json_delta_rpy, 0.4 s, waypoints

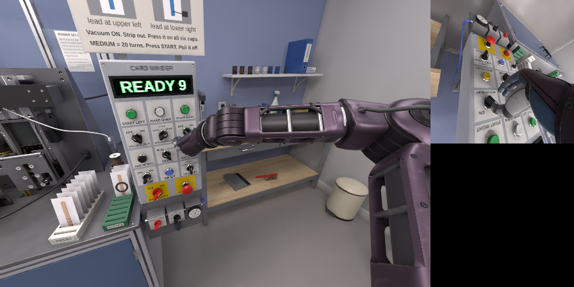R 561 -106 316, 100 1 0, -1 62 -78, 26, tips 13 20 104, 18 59 106, 3 58 105, -11 59 102, -24 60 92. Base. Head -20 26. Camera 137 -34 497, 85 -31 -44, -34 -94 0

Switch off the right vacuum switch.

{"arm": {"position": {"x": -9.2, "y": 0.0, "z": 0.0}, "rotation": {"roll": 0.0, "pitch": 0.1, "yaw": 0.0}, "thumb": {"thumb_x": 0.0, "thumb_y": 0.1, "thumb_z": 0.0}, "index": {"index_x": 0.0, "index_y": -0.1, "index_z": 0.0}, "middle": {"middle_x": 0.0, "middle_y": 0.1, "middle_z": 0.0}, "ring": {"ring_x": 0.5, "ring_y": -0.1, "ring_z": 0.4}, "little": {"little_x": 0.0, "little_y": 0.2, "little_z": 0.0}}, "base": {"forward": 0.0, "left": -0.1, "turn_left": 0.0}}
